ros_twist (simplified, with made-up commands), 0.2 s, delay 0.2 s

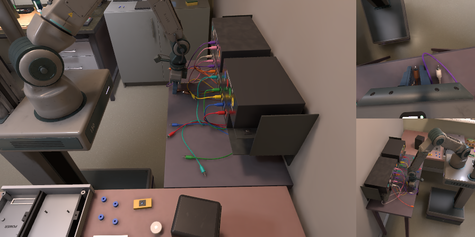R 424 271 814, -14 1 -99, 7 100 0, 20. Base. Camera 476 -540 1427, -4 71 -70, 100 1 -4

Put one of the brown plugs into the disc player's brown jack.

twist: {linear: {x: 0.003, y: -0.001, z: 0.000}, angular: {x: 0.00, y: 0.00, z: 0.00}}
gripper: {position: 0.020}
cmd_vel: {linear: {x: 0.000, y: 0.000}, angular: {z: 0.00}}
